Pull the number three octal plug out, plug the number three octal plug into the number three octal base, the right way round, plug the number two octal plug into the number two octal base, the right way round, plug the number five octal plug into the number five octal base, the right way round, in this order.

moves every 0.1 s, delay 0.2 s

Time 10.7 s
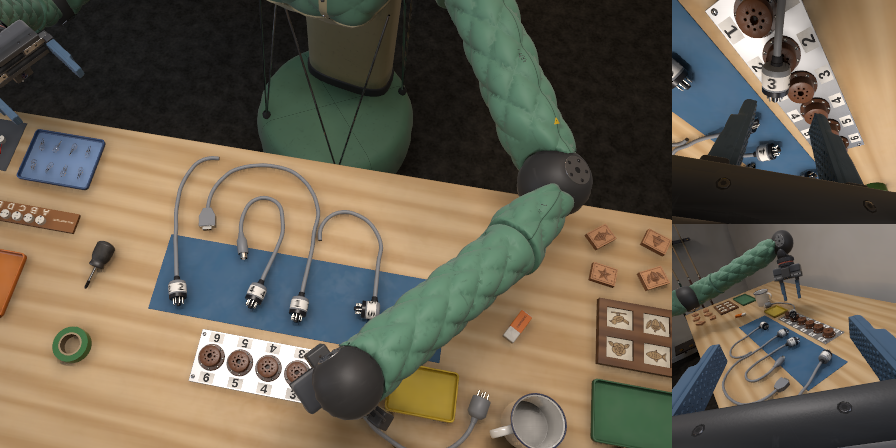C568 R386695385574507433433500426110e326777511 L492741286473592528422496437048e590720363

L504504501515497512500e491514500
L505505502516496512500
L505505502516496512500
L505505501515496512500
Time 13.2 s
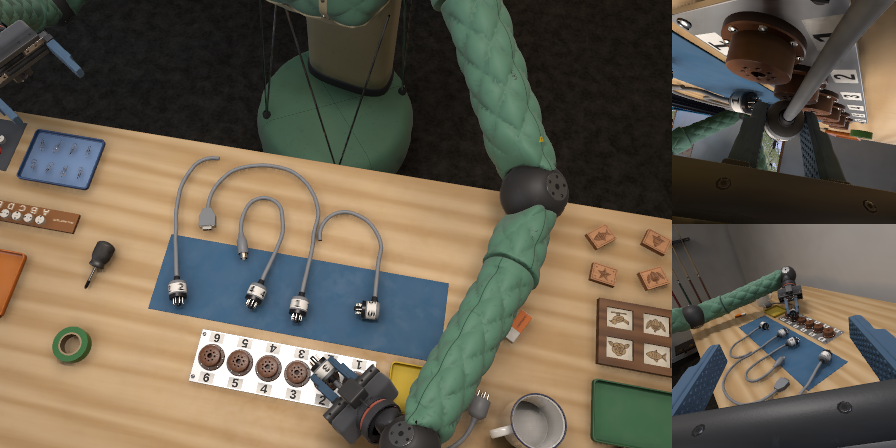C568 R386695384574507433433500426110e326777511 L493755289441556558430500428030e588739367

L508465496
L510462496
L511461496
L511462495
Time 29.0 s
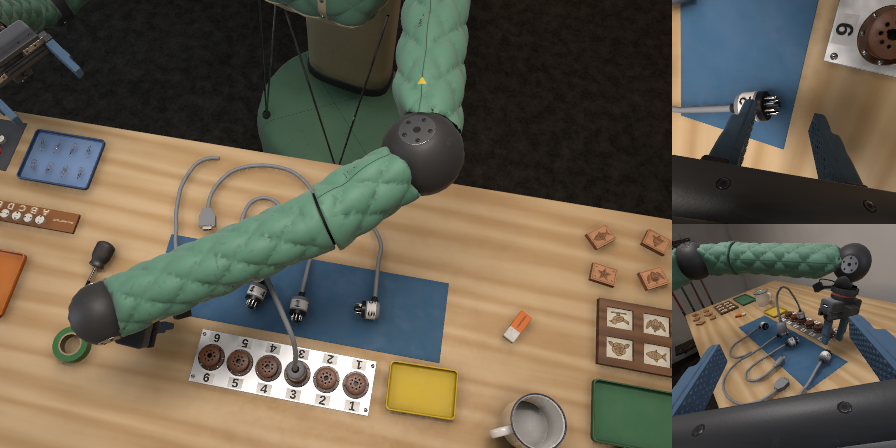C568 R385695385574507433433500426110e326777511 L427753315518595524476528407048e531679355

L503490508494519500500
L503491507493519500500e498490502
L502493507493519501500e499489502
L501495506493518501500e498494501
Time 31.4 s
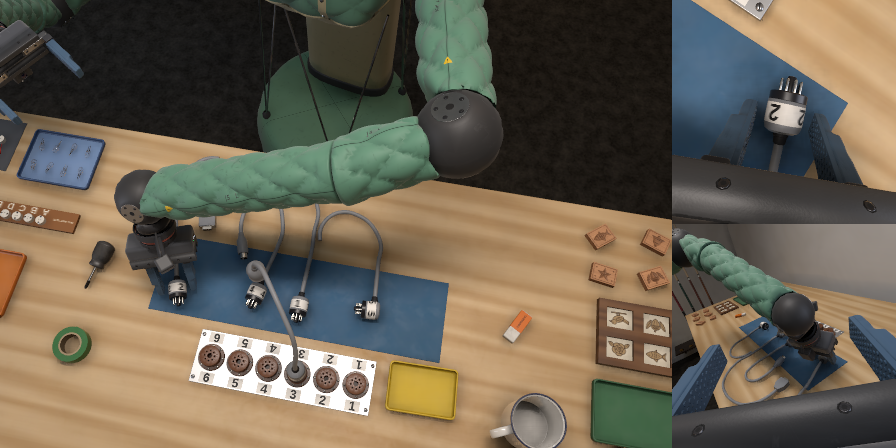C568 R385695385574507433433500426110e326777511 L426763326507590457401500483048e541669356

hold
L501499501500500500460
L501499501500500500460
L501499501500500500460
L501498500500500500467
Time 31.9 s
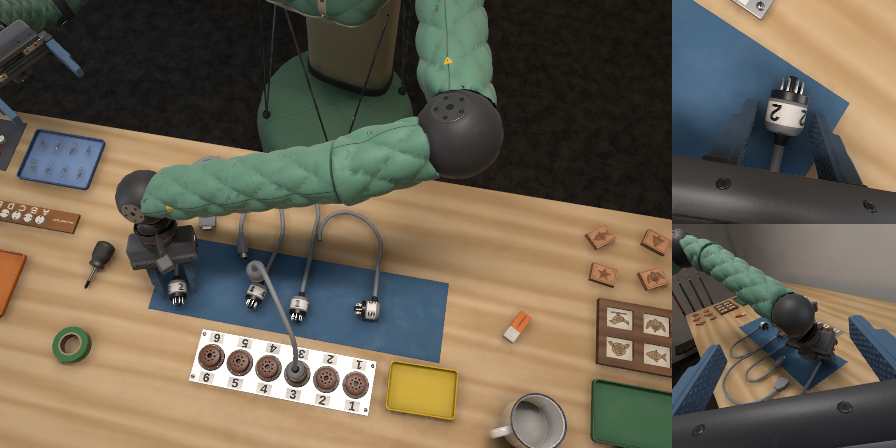C568 R385695385574507433433500426110e326777511 L426763326507590457401500483031e541669356

hold
hold
L501494501
L501485501
L501473501e499490502
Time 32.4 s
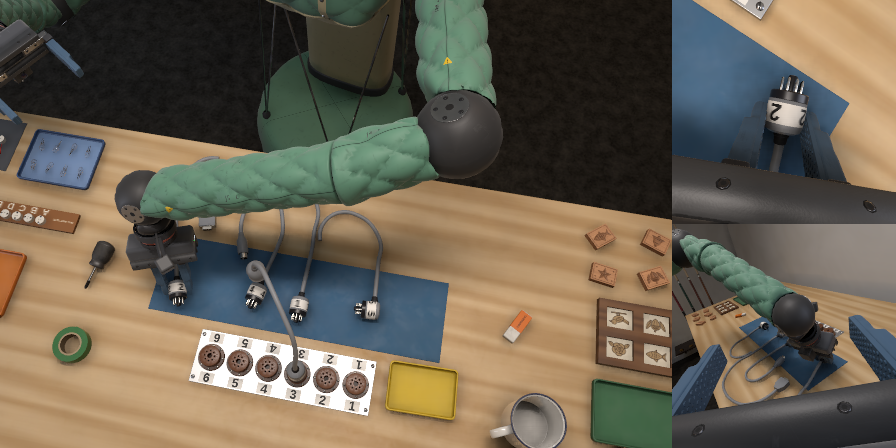C568 R385695385574507433433500426110e326777511 L426763326508590457401500483030e541669356

L501462501e500483504
L501460501
L501470501
L501482500
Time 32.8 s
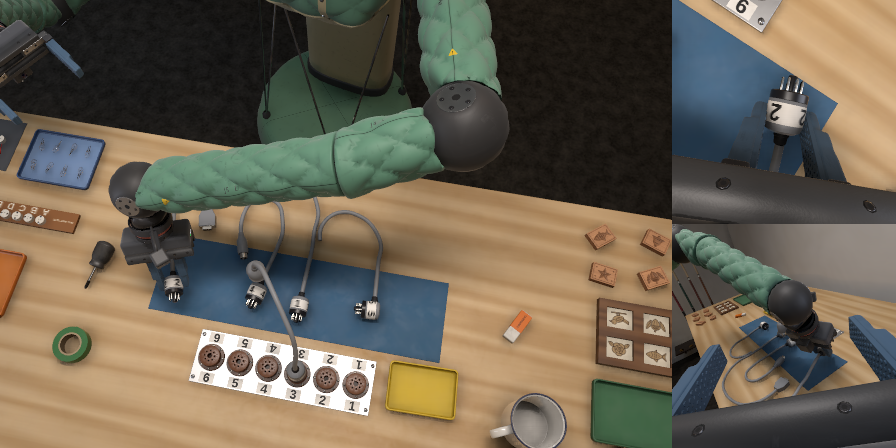C568 R385695385574507433433500426110e326777511 L426749326507590456401500483030e543662358

hold
hold
hold
hold
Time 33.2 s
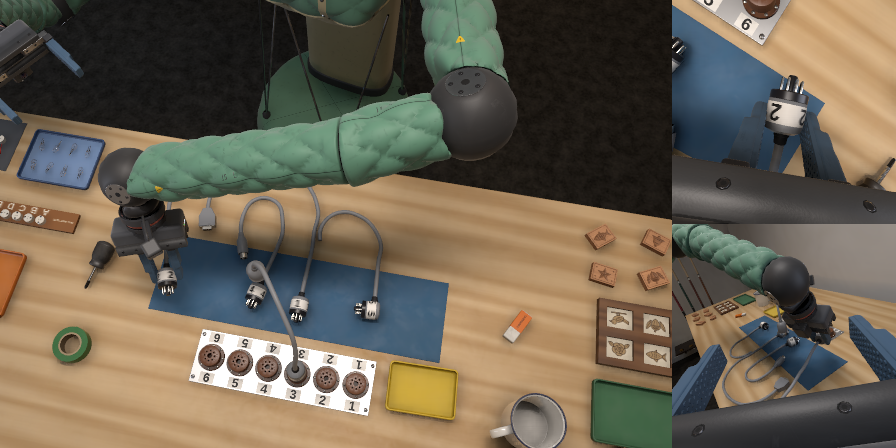C568 R385695385574507433433500426110e326777511 L426745326508590457401500483030e544661358

hold
hold
hold
L505497496501498503500
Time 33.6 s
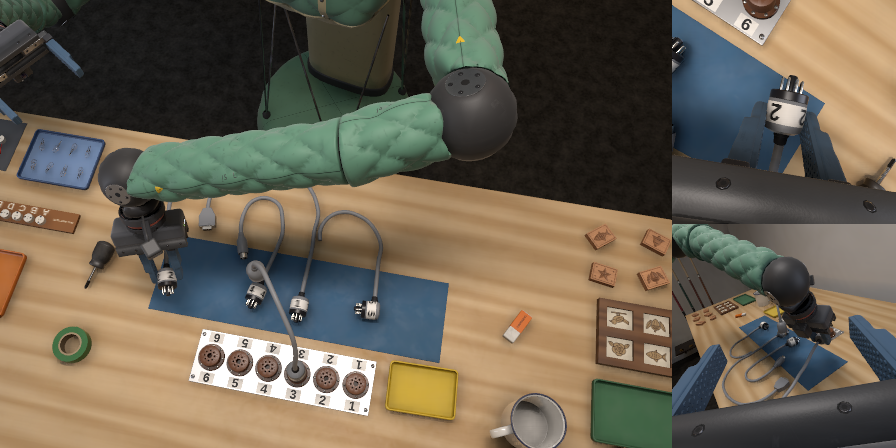C568 R385695385574507433433500426110e326777511 L426745326508590457401500483030e544660358

L508495490503495506500
L513493482506492509500
L516491476508490512500e522513497
L517490473508489513500
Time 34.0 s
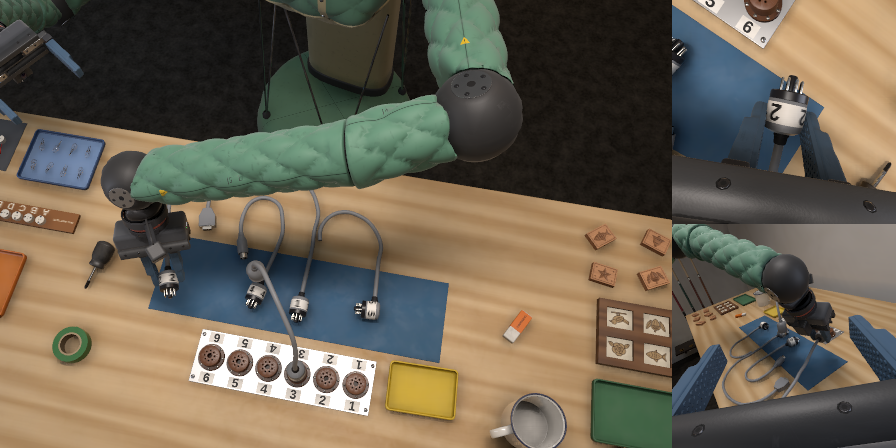C568 R385695385574507433433500426110e326777511 L428744323505591459402495478030e549663358

L517489473508488514500
L518490473509488514500
L518490472509488514500
L519491471509488514500
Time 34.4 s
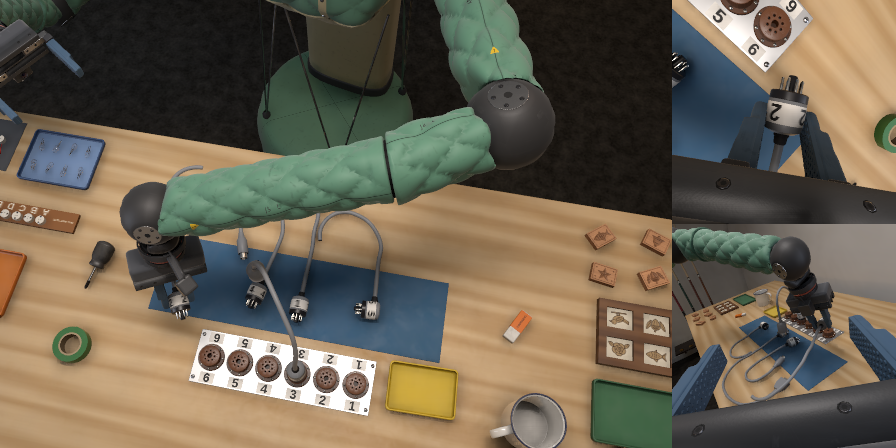C568 R385695385574507433433500426110e326777511 L435741311491596472411480459030e561668357

L519493472509488514500e518518499
L521493471509488514500
L522493471509488514500
L523496471510488513500
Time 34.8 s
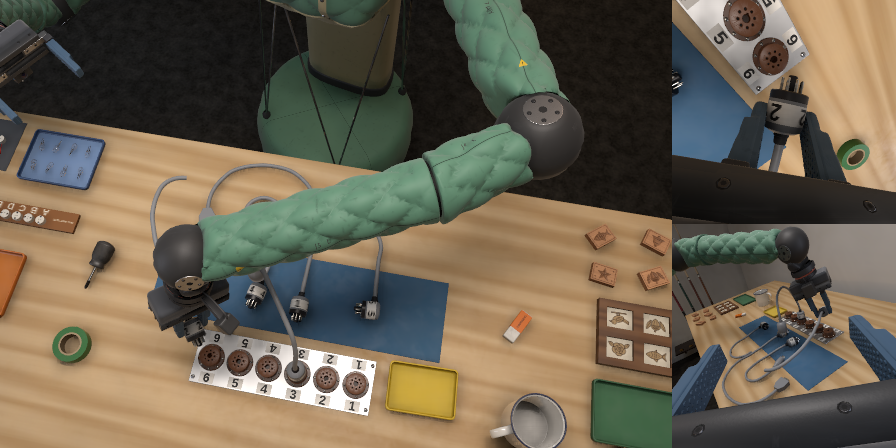C568 R385695385574507433433500426110e326776511 L443738298477595481424470442030e572674358

L523497470510488513500
L523498470510488513500e511521500
L524496470510488514500e510520500
L524496470510488513500e509520501
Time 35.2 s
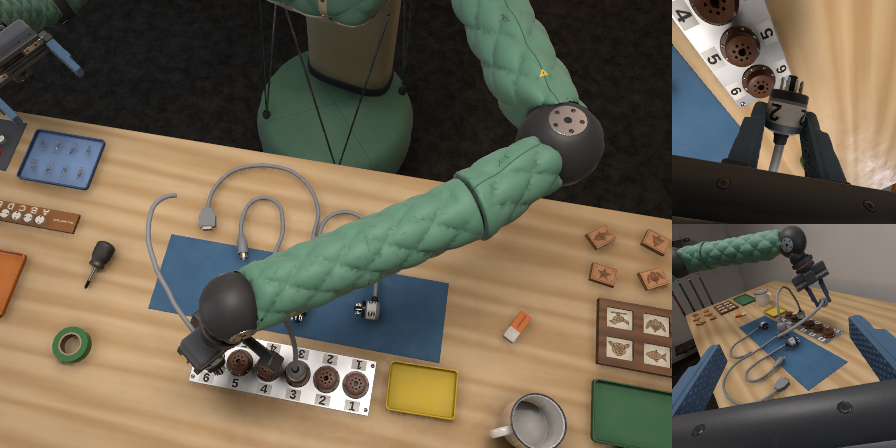C568 R386695385574507433433500426110e326777511 L451737288464592489439467427030e581682359

L523496471509488513500e505521499
L522497471509488513500e505522500
L523496470510488513500e503522500
Re502502496 L523496473510488513500e502520500
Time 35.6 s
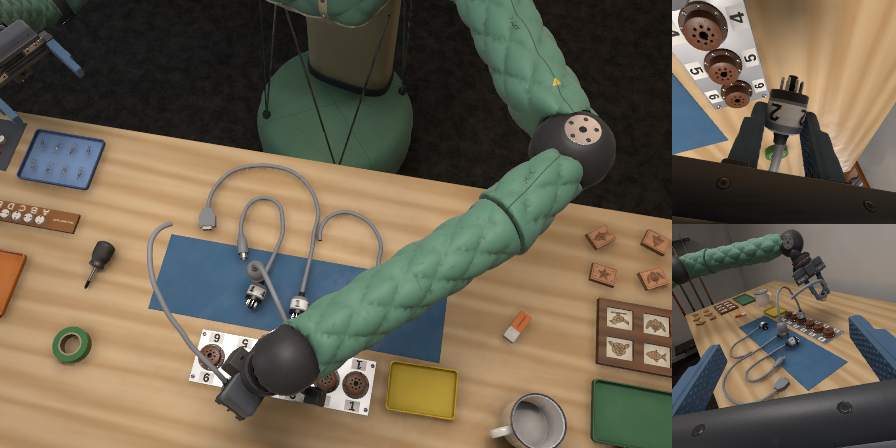C568 R386695385574507433433500426110e326777511 L460736275449586494459469414030e587689360

L524497477509488514500e506521501
L524499485509488514500e512522503
L525500495509489514500e519519507
L527503507508488514500e529522512
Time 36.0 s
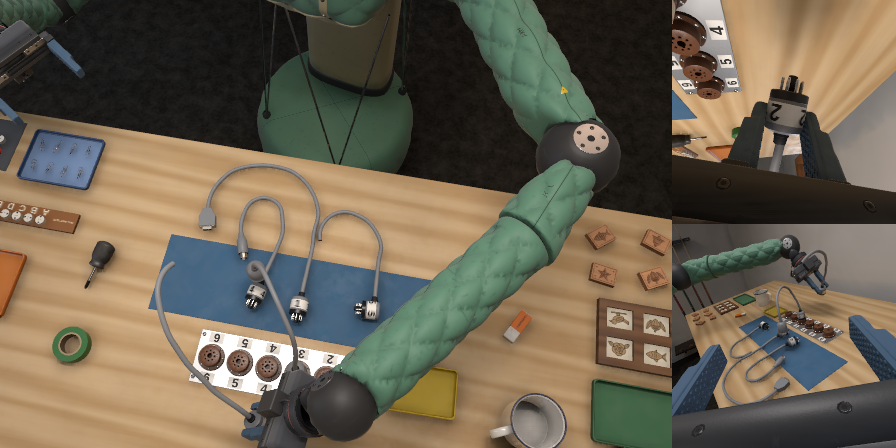C568 R386695384574507433433500426110e326776511 L470736264434575495480476405030e593695362

Re502500496 L527503517507489515500e537523517
L528505526507489515500e543520522
L530511533508488515500
L528509534508489515500
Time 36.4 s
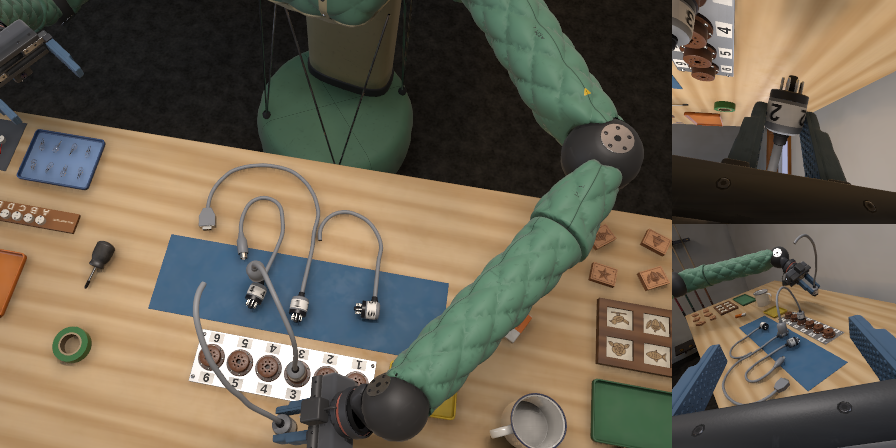C568 R386695385574507433433500426110e326777511 L480737267422561490500485401030e610703370

L525510532507490514500
L519513525505493511500
L512514517503495507500
L505512509
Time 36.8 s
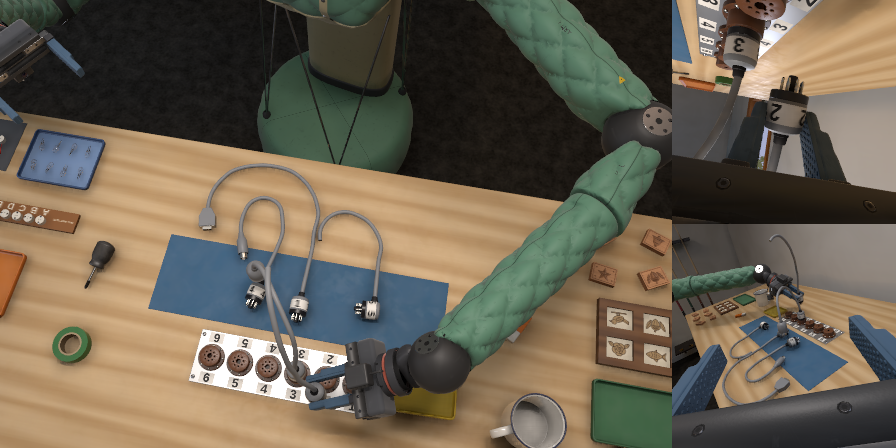C568 R386695385574507433433500426110e326777511 L492743281412545482519498402030e628709382

L501508503
R499499502 L500503501
L499500501
hold
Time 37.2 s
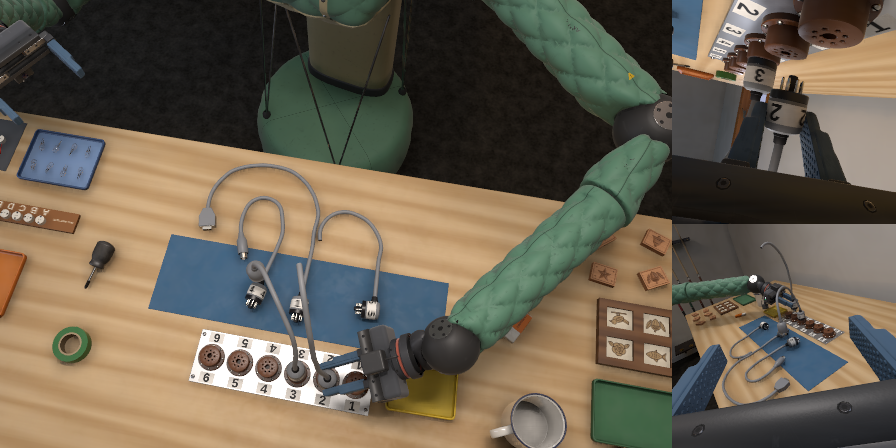C568 R386695384574507433433500426110e326777511 L494747283412543481521499402030e630712384

hold
L500498501
R499499501
L499497501
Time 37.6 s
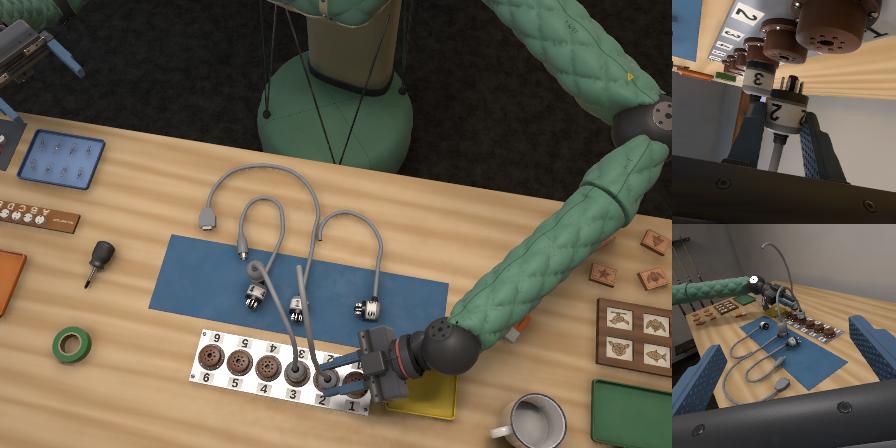C568 R386695385574507433433500426110e326777511 L494748283412543481521499402030e631712384

L498497502
hold
hold
hold
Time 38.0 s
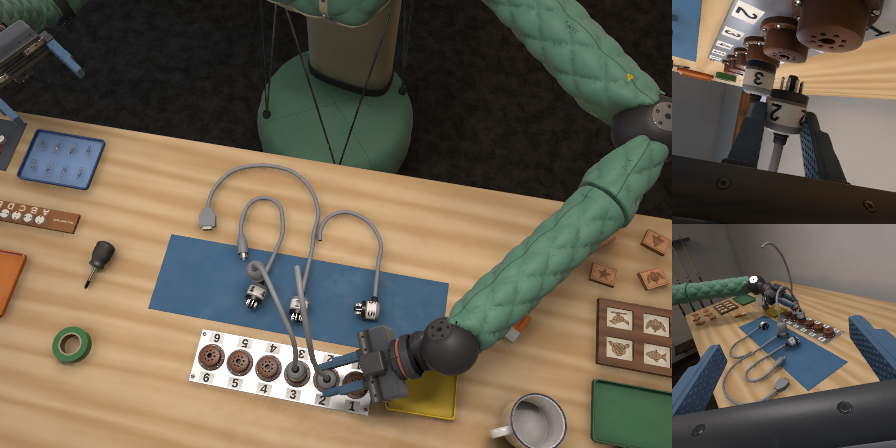C568 R386695384574507433433500426110e326777511 L493747283412543481520499402030e630712384

L499499503
L498501506
L498502507500500501500
L498502506
L499502504
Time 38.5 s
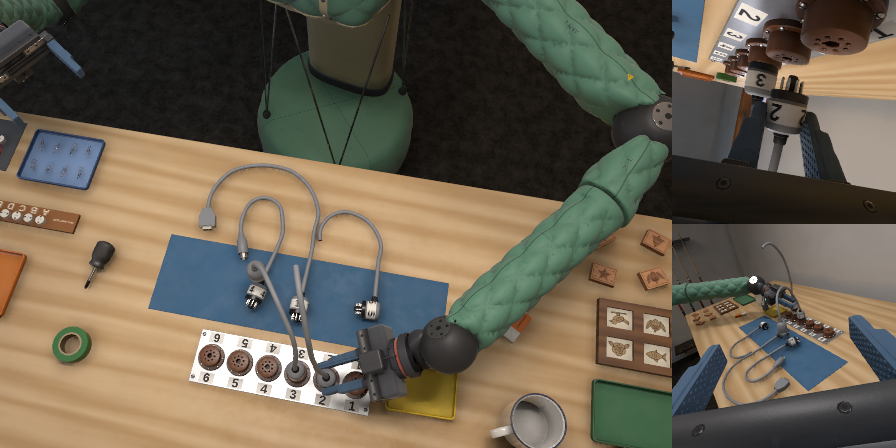C568 R386695384574507433433500426110e326777511 L493748284412543481521499402030e631712385

L499502503
L499502502
L499502502
L500502501
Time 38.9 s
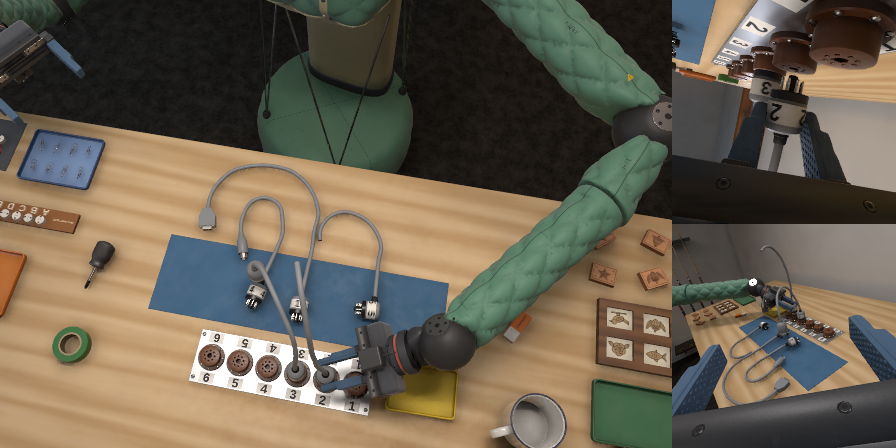C568 R386695384574507433433500426110e326777511 L493750285411542481520499402030e631713385

L500501501
L499501501e494499495
L499502501e494499495
L499502501e494503496
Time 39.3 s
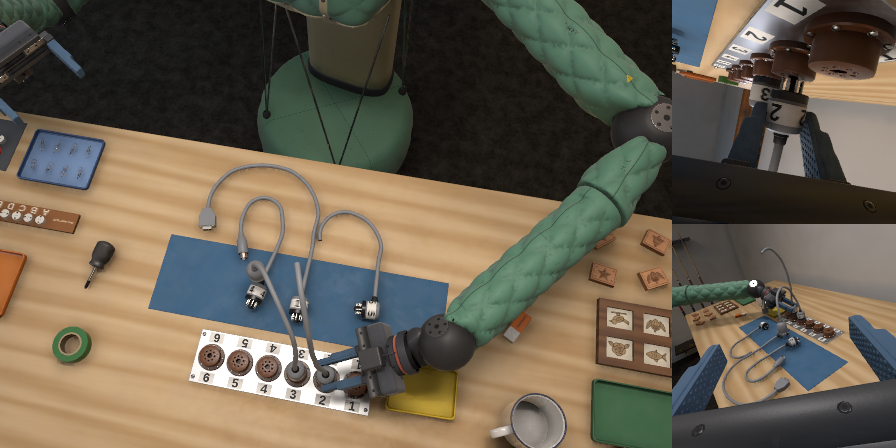C568 R386695385574507433433500426110e326777511 L493751285411542481520500402030e631713385

hold
hold
hold
hold
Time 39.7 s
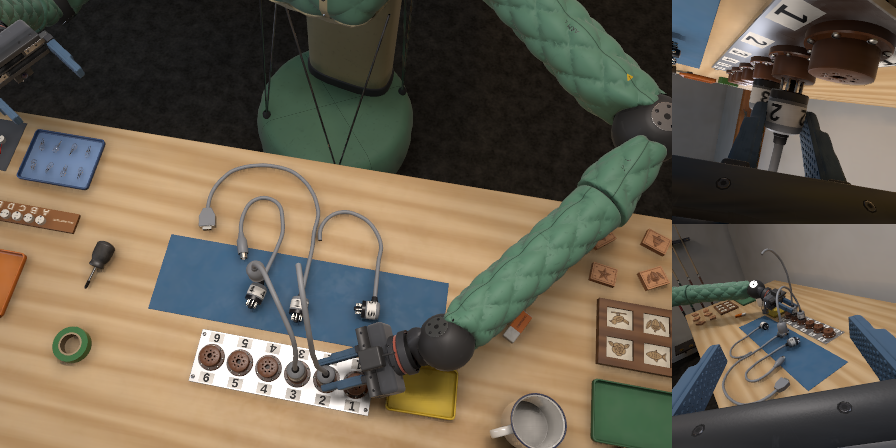C568 R386695384574507433433500426110e326777511 L493752286411542481520500402030e631713385

L499502500500500499500
L499506500
L499508500500499499500
L498510500500499498500
L498510500500500498500
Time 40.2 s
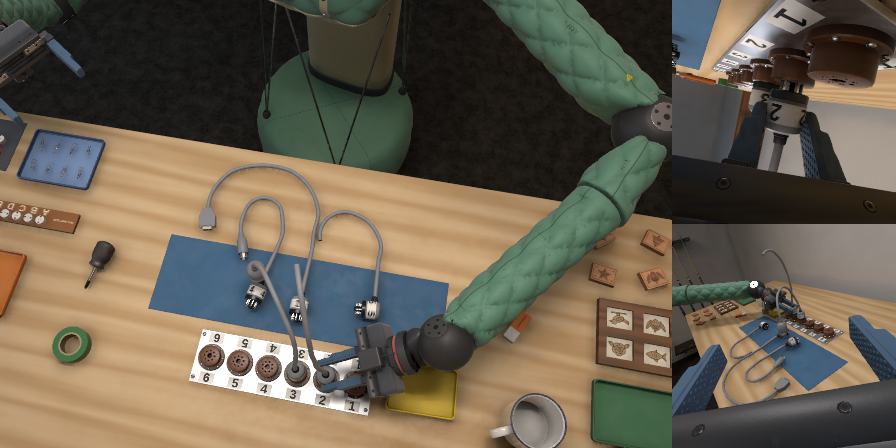C568 R386695385574507433433500426110e326777511 L493753285411543481520500402030e631713385

L499511500
L499511500
hold
L499509500
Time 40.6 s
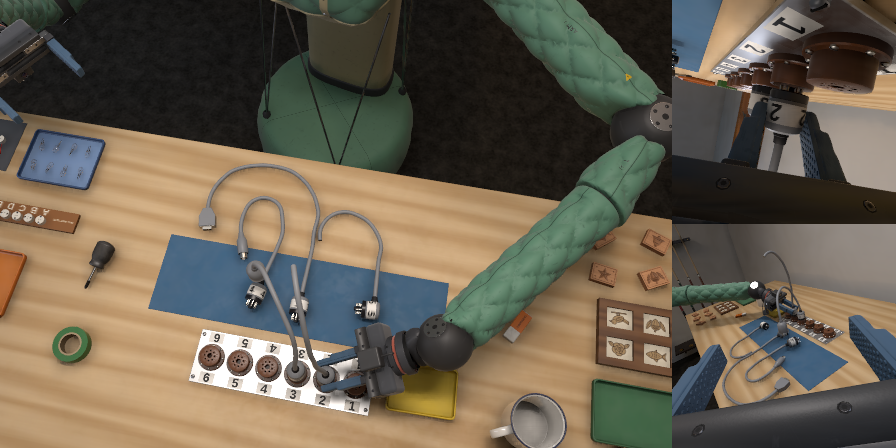C568 R386695385574507433433500426110e326777511 L493753286412543481521500402030e630714384

L499507500500500499500
L499503500500500500500
L499500500
hold
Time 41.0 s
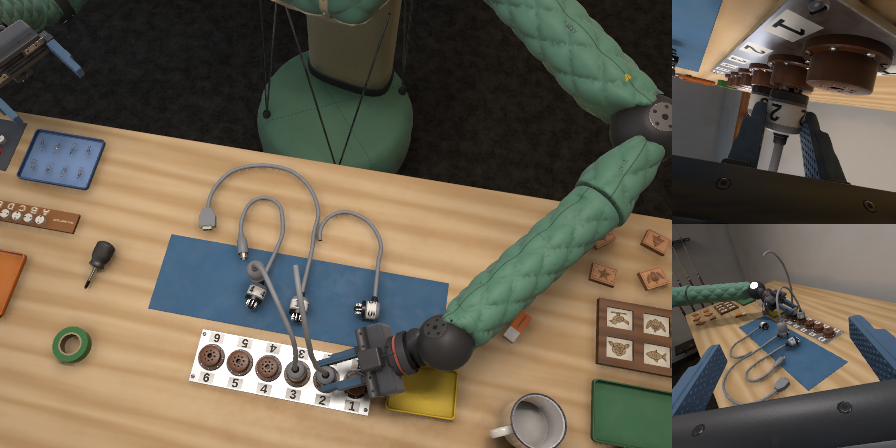C568 R386695384574507433433500426110e326777511 L493753285411542481521500402030e630714384

L499500501499500500500
hold
hold
hold
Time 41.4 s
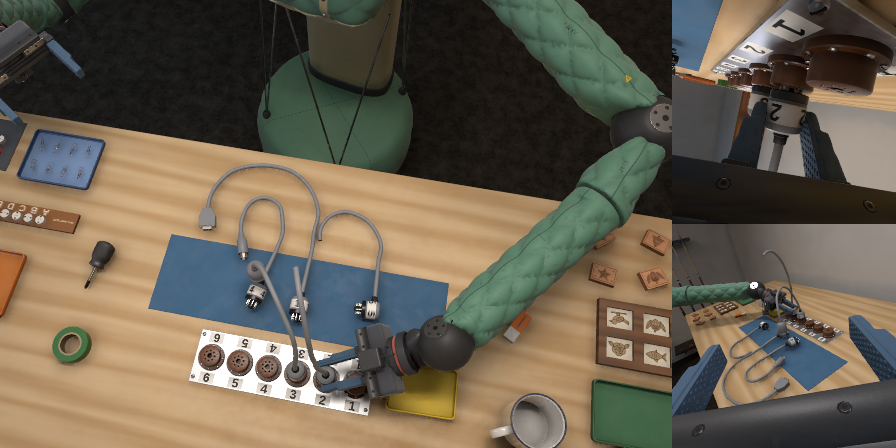C568 R386695384574507433433500426110e326777511 L493753285411542481521500402030e631714385

L499501500
L498502500500500499500
L498504501498500498500
L498507501497500497500
L499508500501500499500
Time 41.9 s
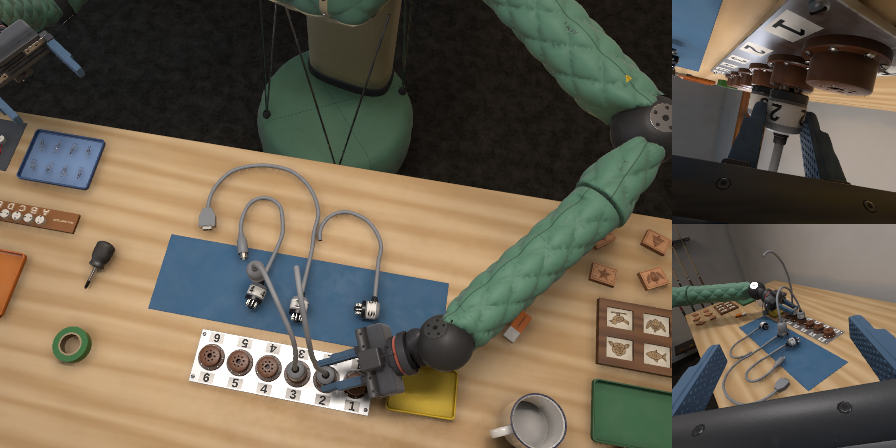C568 R386695385574507433433500426110e326776511 L493753286412543481521499402030e631713385

L499509499505500500500
L498510500502500499500
L498510501496500497500
L498509501499500498500
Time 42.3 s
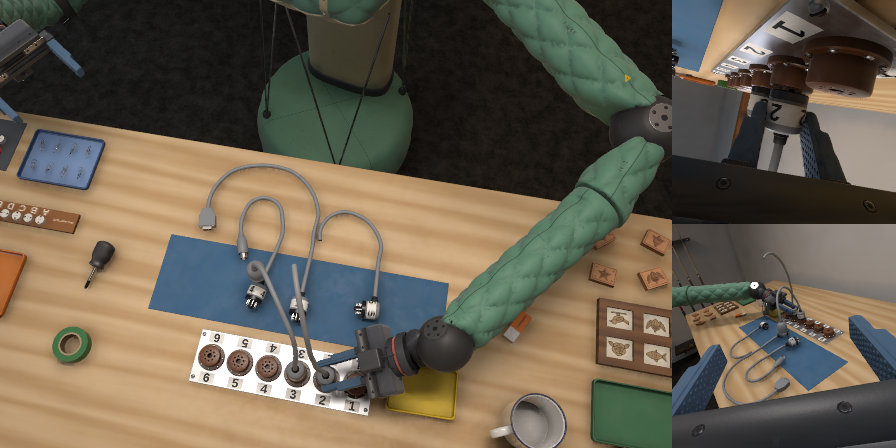C568 R386695385574507433433500426110e326777511 L493754285412543481521500402030e630714384

L499508500504500500500
L499508500502500499500
L498508501498500498500
L499506501498500498500
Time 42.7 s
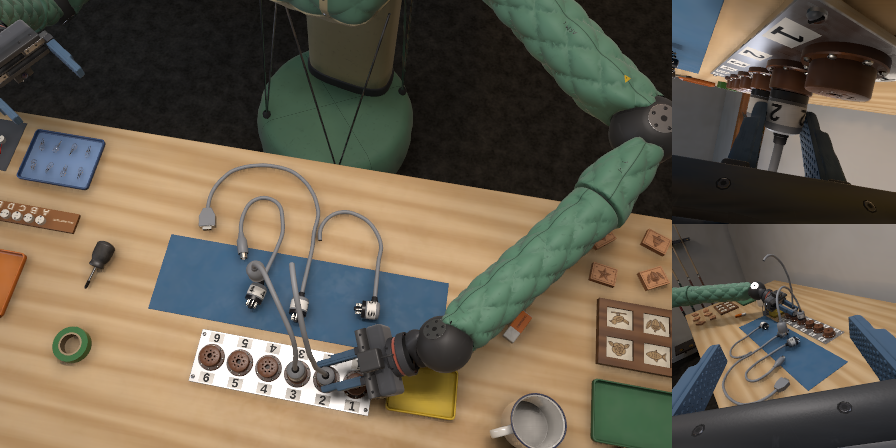C568 R386695385574507433433500426110e326777511 L493754285412543482521501402030e630714384

L499504500500500499500
L499500500500500500500
L499497501500500501500
L499496501
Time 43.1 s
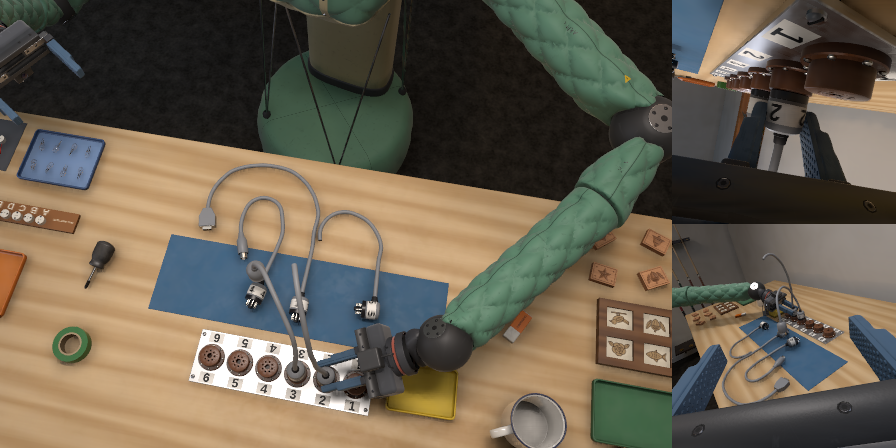C568 R386695384574507433433500426110e326777511 L493754285412543481521500402030e630714384

hold
hold
hold
hold
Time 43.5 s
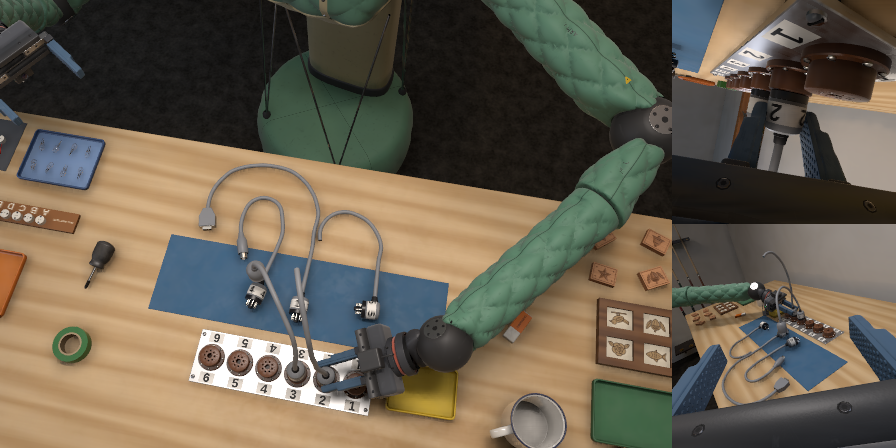C568 R386695384574507433433500426110e326776511 L493754285411543481521500402030e631714385

L499496501499500501516
hold
hold
hold
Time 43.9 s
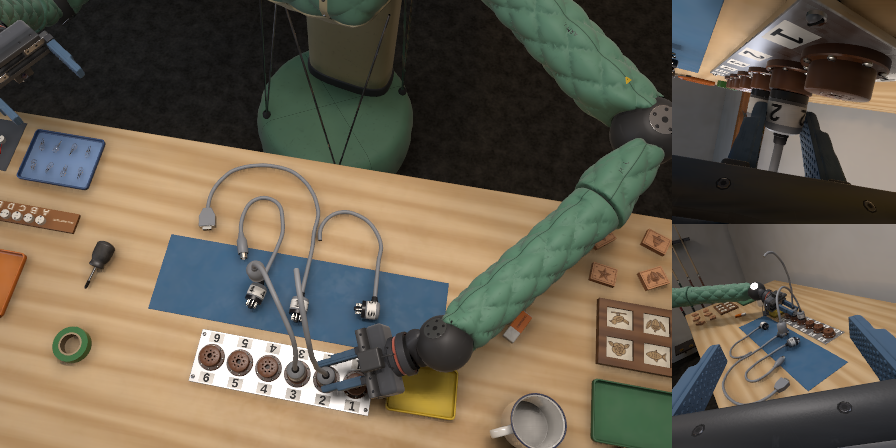C568 R386695384574507433433500426110e326776511 L493754285411542481521500402046e631714385

hold
hold
L505497502
L511496503
L518494505
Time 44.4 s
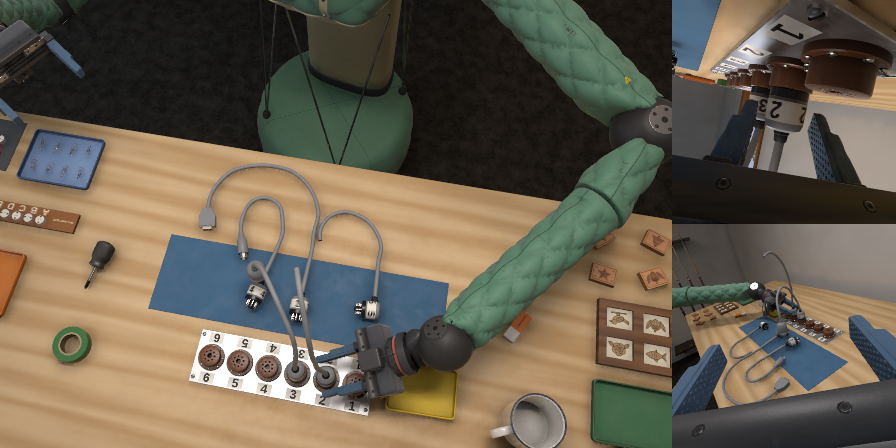C568 R386695384574507433433500426110e326776511 L494754285411542481521500402046e631715385

L521493507500500499500e509493506
L519493508501500496500e508489505
L514493510501501493500
L508493514502502488500
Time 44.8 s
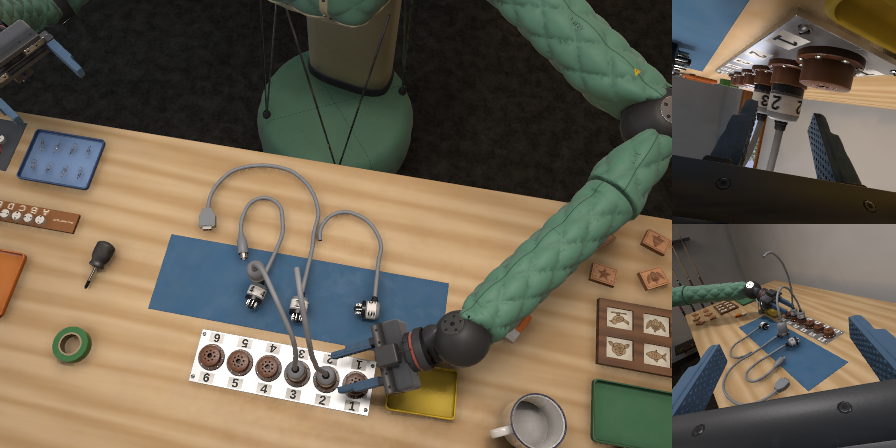C568 R386695385574507433433500426110e326777511 L502752288413545481521500402046e636711389

L506493517503503484500
L505491518503503481500
R499499502 L506492519503503480500
L506493517502503480500
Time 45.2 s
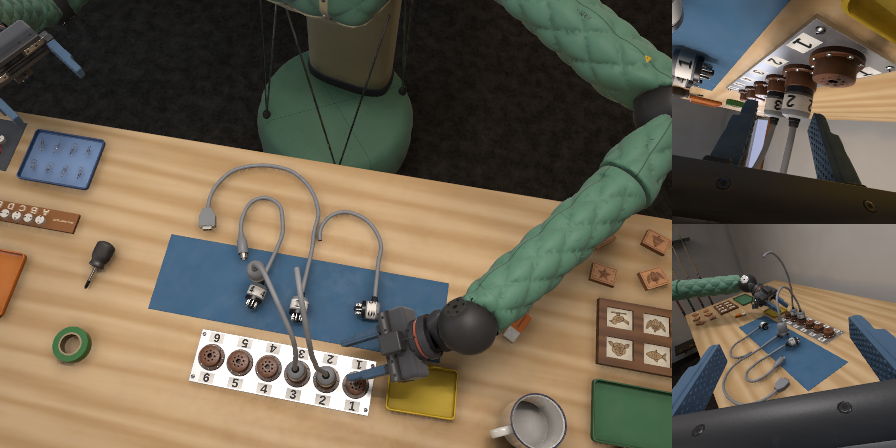C568 R386695384574507433433500426110e326777511 L504750294422561486517499402046e638703390

L505496516502504481500
L504497515501504481500
R500499501e502501497 L503497515501505480500e483484486
L503498514500505480500e483484486
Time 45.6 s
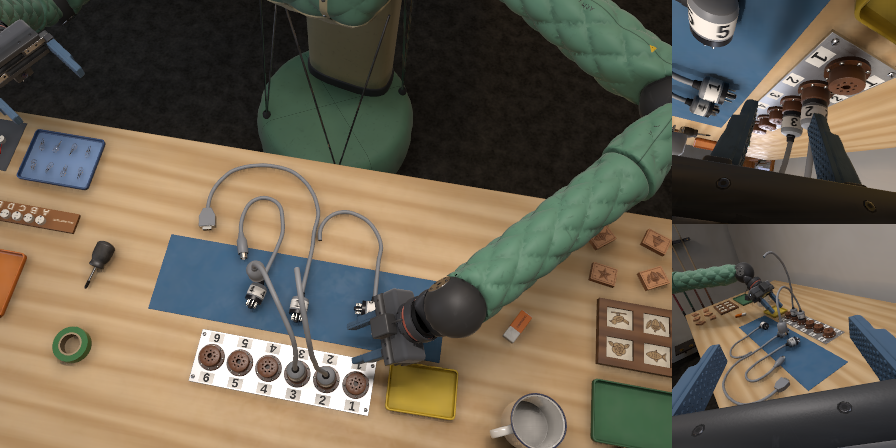C568 R386695384574507433433500426110e326777511 L507748301443582491512497401046e636697387

L503498513500505480500e481484485
L504499514500506480500
L504499515500506481500
L503501517500506482500
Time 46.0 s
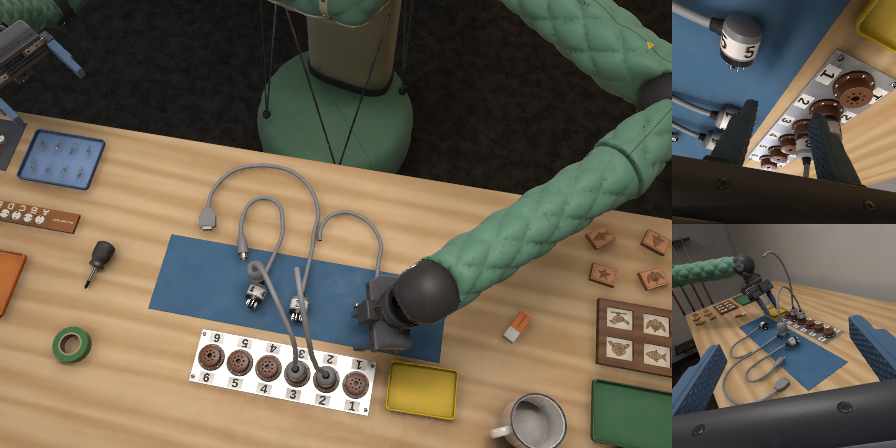C568 R386695384574507433433500426110e326777511 L509748306467594495503496400046e630690383

L504503519501506481500
L505504520501507482500
L505505520502507483500
L503504516502505488500
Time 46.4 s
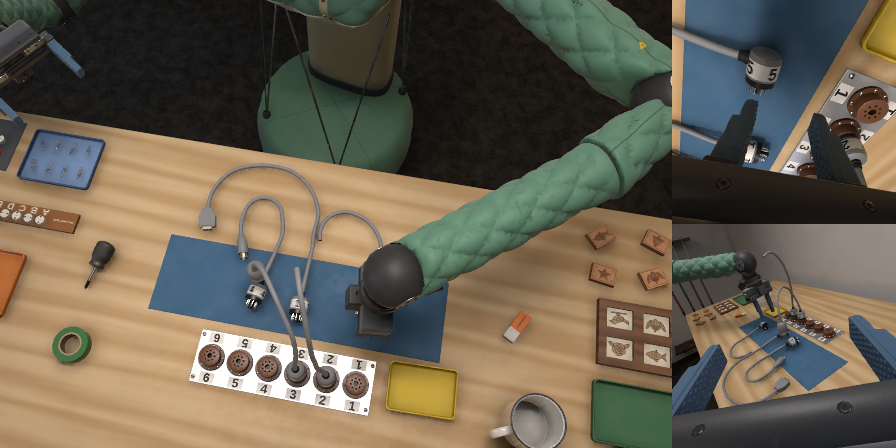C568 R386695384574507433433500426110e326777511 L511750313491600498493497400046e625686379

L502501511501503492500
L502500506500501496500
hold
hold
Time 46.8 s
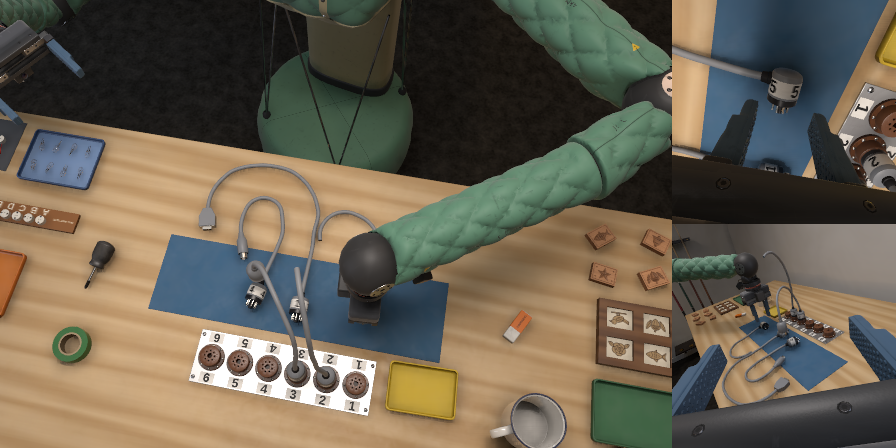C568 R386695385574507433433500426110e326777511 L511751317502600499489499401046e622685377

hold
L500503501
L499508501501500500500
L499515501501500501500
L499518501e495505496
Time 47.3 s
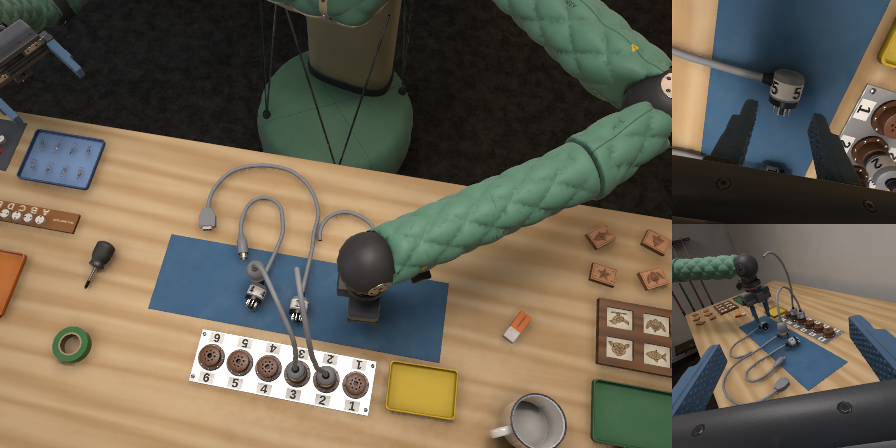C568 R386695385574507433433500426110e326777511 L511754317502600500489500401046e621686377

L500519501
L500517501
L500513502
L500508501
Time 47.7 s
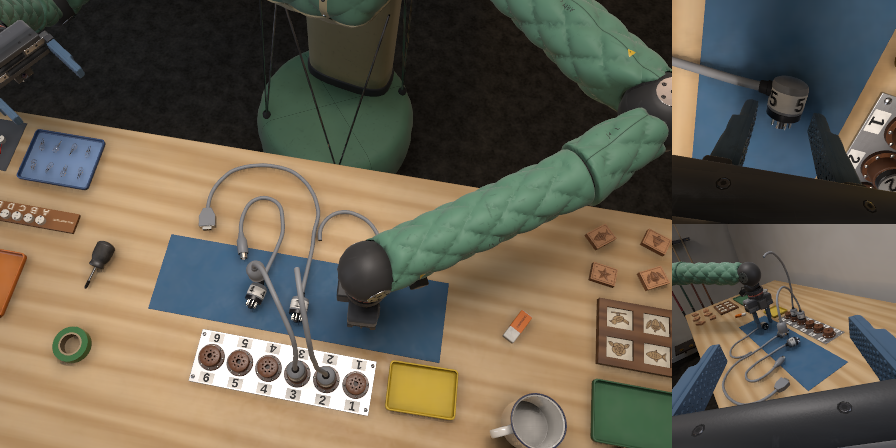C568 R386695385574507433433500426110e326777511 L511762317501600500489500401046e621688376

hold
L500499501
hold
hold
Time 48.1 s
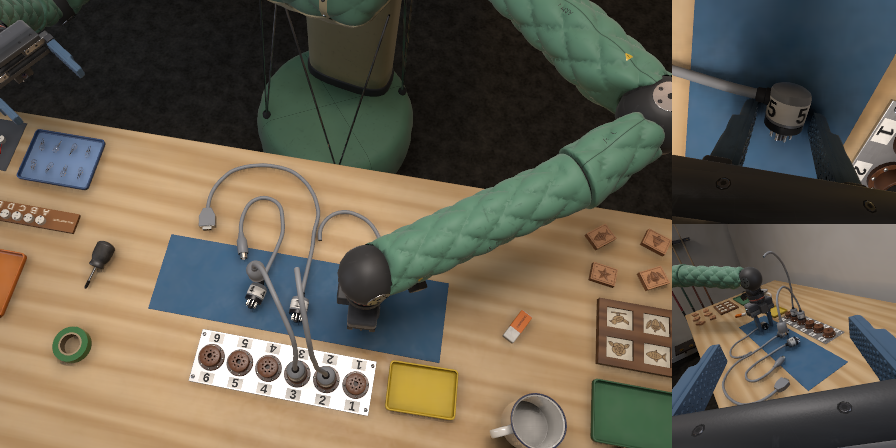C568 R386695385574507433433500426110e326777511 L511763317501600500489500401046e621689376

L500498501500500500460
L500498501500500500460
L500499501500500500460
hold
L500499501500500500490
L500498501500500500490
L500497501500500500490
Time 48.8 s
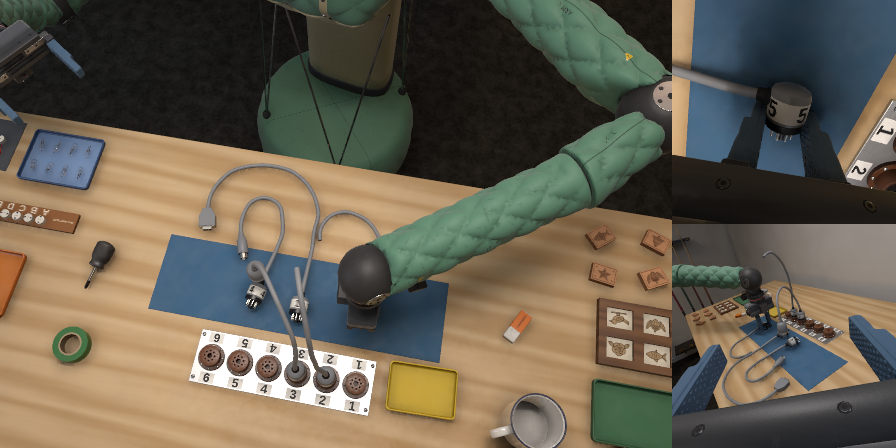C568 R386695385574507433433500426110e326777511 L511763317501600500489500401030e621689376

L500492501
L500485501
L500475502
L500467502e497489499
L500462501e495487498
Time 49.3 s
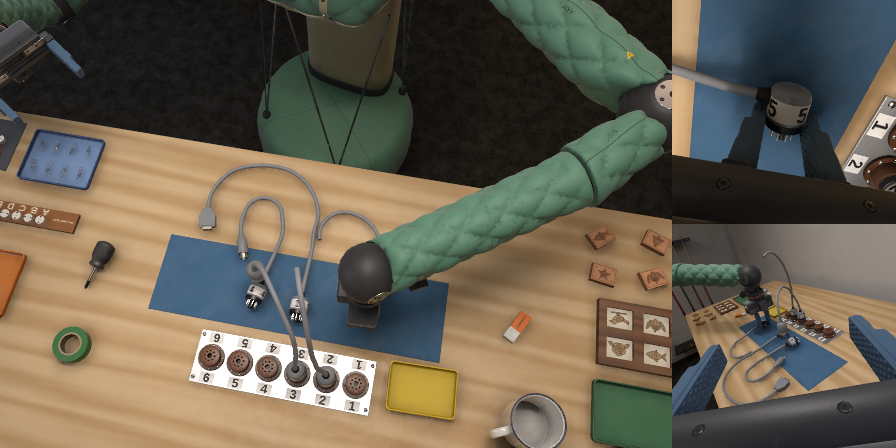C568 R386695384574507433433500426110e326777511 L511757317501600500489500401030e621687377

L500460501e495488498
L500463501e495489498
L500466501
L500474501
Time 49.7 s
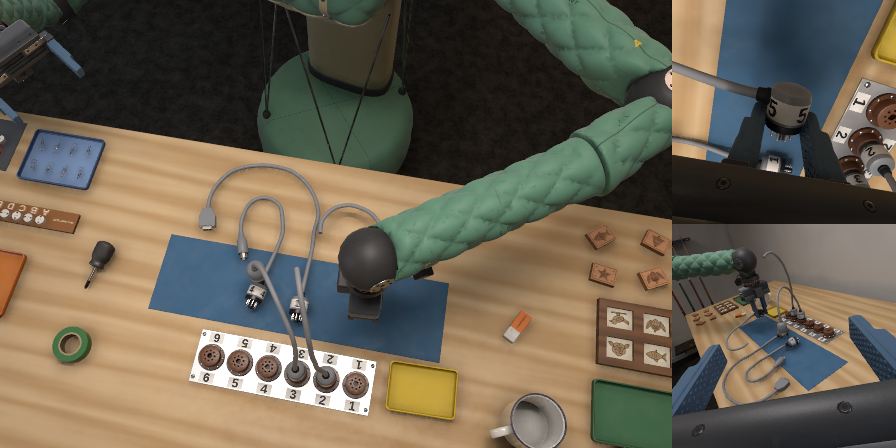C568 R386695385574507433433500426110e326777511 L511743317501600500489500401030e622682378

L500482501
L500491501
L500496501
hold
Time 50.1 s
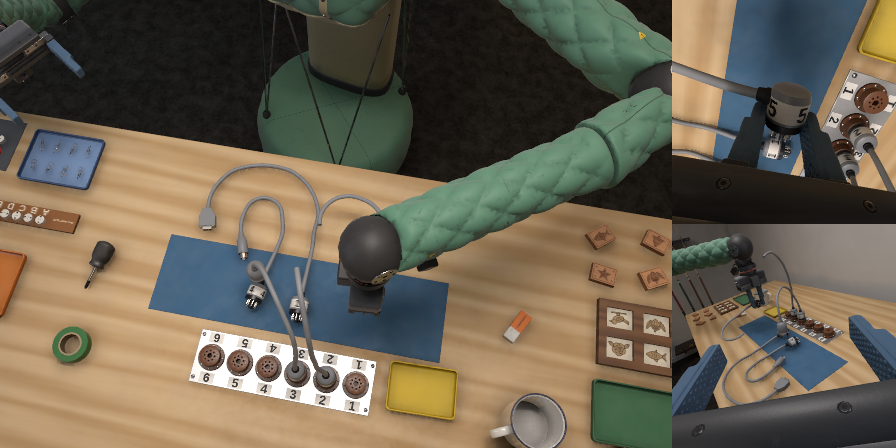C568 R386695385574507433433500426110e326777511 L511736317501600500489500401030e622679378

hold
R499498498503502500460
R499498494506504499460
R499497490511507499460
R499497486514510499460
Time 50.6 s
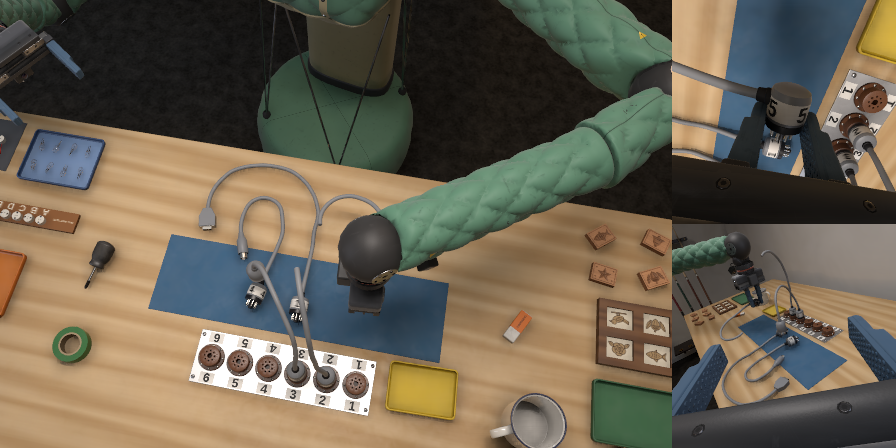C568 R386695383572510432431503428087e324774511 L511736317501600500489500401030e622679378

R498496485516511499500
R499497484517511498500
R498496484517512498500
R498496484517512498500
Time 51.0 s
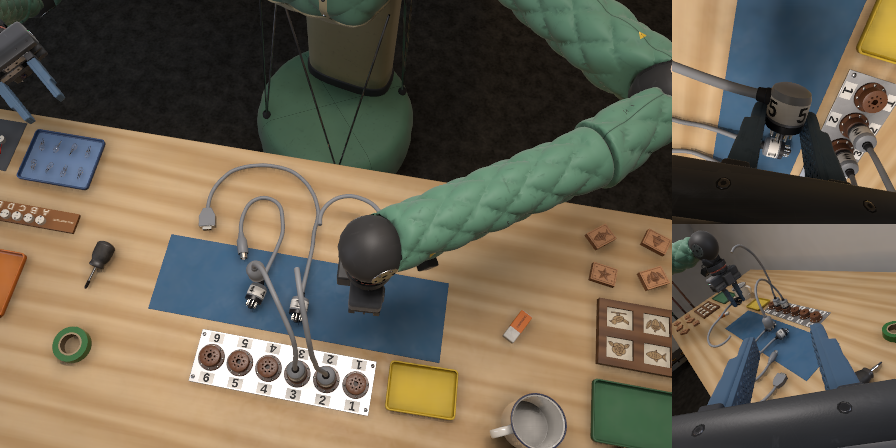C568 R385694376561526425421521443047e318763507 L511736317501600500489500401030e622679378

R498496485517512499500
R498497485517511499500 L499498502
R499497485517511498500 L493496506498501498500
R499497485517511497500 L485493511495503496500
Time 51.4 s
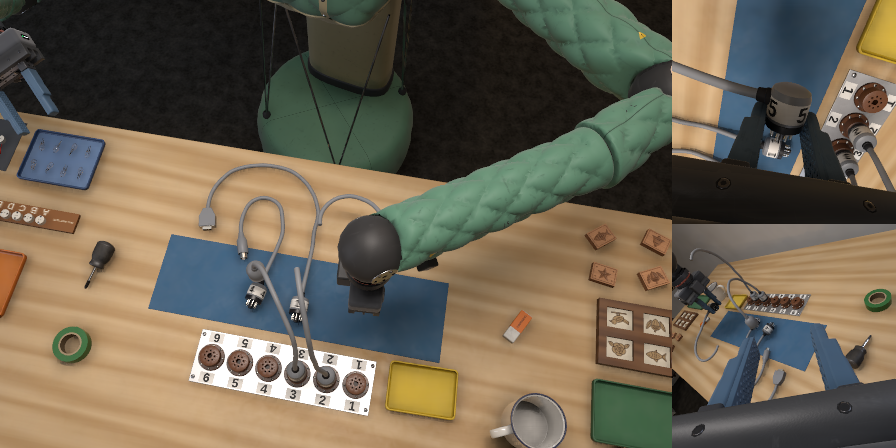C568 R384693369550543425414535463047e314751498 L511736317501600500489500401030e622679378

R498498484517512497500 L473489518491505492500
R498499484516512497500 L466486523489506490500e466482483
R499498484516512496500 L460483527487507489500e458477481
R499499484515512495500 L459482527486507489500e454477481
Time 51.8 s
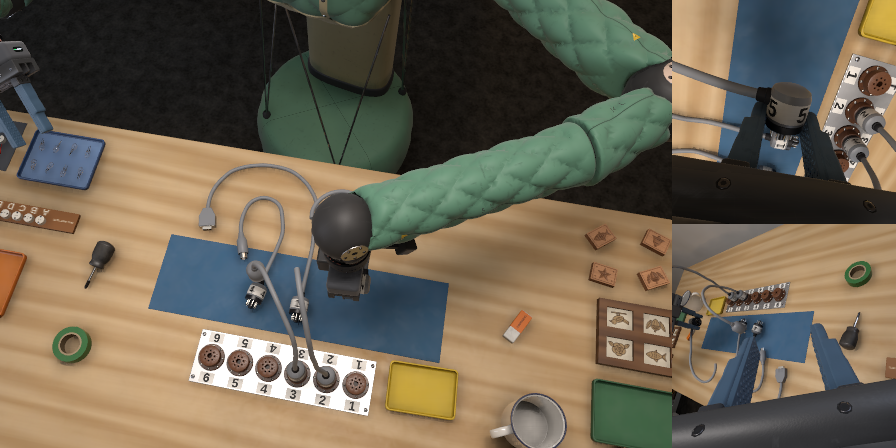C568 R384693362541557429411544485047e315742486 L501733323510599489482491402030e614675374

R500499483515512495500 L458483526486507488500e448478480
R500500482516512495500 L458484523487507488500e444478481
R500498482516512495500 L456485518487508488500e439478482
R500498482516512495500 L455486513488508487500e436479484
